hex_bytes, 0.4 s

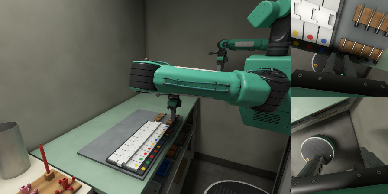R 591 198 1213, 0 100 0, 61 0 79, 110. L 152 398 825, 1 100 1, 37 -2 93, 23. Base. Camera 465, -1 30 95, 100 4 0

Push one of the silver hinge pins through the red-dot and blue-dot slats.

8008008008008008000007DE81F81381B80E8EACA1800800800
